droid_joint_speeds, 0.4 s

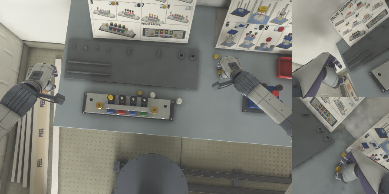R joints 67 45 -94 83 49 -37 43, 636 -227 16, 0 -1 -100, 96 27 0, 11, tips 15 29 125, 16 66 125, 6 43 74, -10 40 66, -21 39 60. L joints 88 88 -97 116 64 -51 37, 495 417 193, 0 0 -100, -100 0 0, 16, tips 15 -25 124, 15 -68 125, 6 -44 75, -10 -41 66, -21 -39 60. Torso joints 734. Camera 325 86 1078, 16 0 -99, 9 -100 1

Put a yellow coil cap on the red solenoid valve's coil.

[0.00, -0.01, 0.00, -0.01, 0.00, 0.00, -0.01, 1.00, 0.003, 0.007, -0.006, 0.002, -0.009, -0.005, 0.000, 0.000, -0.004, 0.000, 0.003, -0.005, 0.000, -0.001, -0.002, 0.00, 0.00, 0.00, 0.00, 0.00, 0.00, 0.00, 0.83, 0.000, 0.000, 0.000, 0.000, 0.000, 0.000, 0.000, 0.000, 0.000, 0.000, 0.000, 0.000, 0.000, 0.000, 0.000, 0.000]
